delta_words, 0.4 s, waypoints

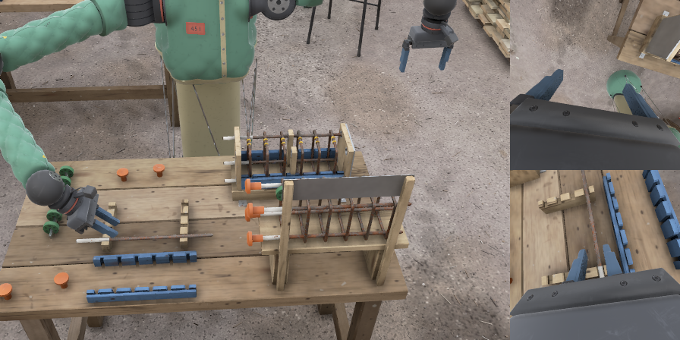R -360 1078 940, 67 74 5, 7 -1 -100, 30. L 505 825 1355, 0 100 0, -99 0 -13, 110. Base. Camera 1154, 1 68 74, 100 -2 0

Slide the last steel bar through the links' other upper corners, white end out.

R right 14 down 49 tipaway 1 L right 0 tipaway 0 B500500500
